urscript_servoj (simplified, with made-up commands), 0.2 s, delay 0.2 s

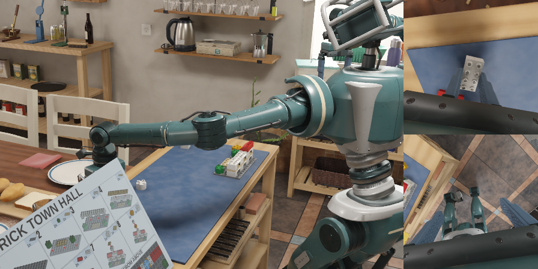R joints 131 43 -94 117 -52 98 -104, 323 -141 317, 0 0 -100, 0 -100 0, 110. L joints 108 100 -116 56 -88 82 -22, 220 758 46, -1 1 -100, 36 -93 -1, 30. Torso joints 381. Base. Camera -1013 1104 722, 83 -44 -35, -46 -89 2
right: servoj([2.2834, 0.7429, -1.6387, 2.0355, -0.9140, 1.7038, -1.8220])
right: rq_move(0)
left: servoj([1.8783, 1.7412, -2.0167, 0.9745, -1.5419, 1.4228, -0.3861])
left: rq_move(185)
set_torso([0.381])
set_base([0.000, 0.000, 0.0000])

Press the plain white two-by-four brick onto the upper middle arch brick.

right: servoj([2.2853, 0.7421, -1.6373, 2.0313, -0.9115, 1.7072, -1.8238])
left: servoj([1.8891, 1.9039, -1.8719, 1.4941, -1.6797, 1.5664, -0.2551])
left: rq_move(255)
set_torso([0.380])
set_base([0.000, 0.000, -0.0001])
